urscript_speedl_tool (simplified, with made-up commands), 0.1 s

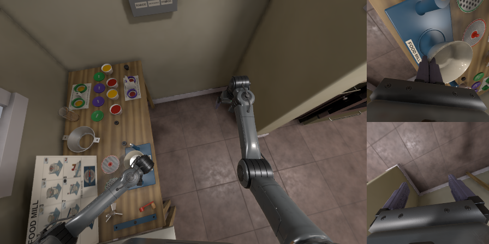R 240 743 382, 0 100 0, -100 0 4, 94. L -235 894 84, -28 95 10, -90 -30 31, 6. Base. Camera 1013, 0 93 36, 100 0 0

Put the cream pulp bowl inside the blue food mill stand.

right: speedl(in_tool([0.000, 0.000, 0.000, 0.00, 0.00, 0.00]), a=5)
right: rq_move(0)
left: speedl(in_tool([0.000, -0.041, 0.118, 0.00, 0.00, 0.00]), a=5)
left: rq_move(255)
set_base([0.000, 0.000, 0.00])
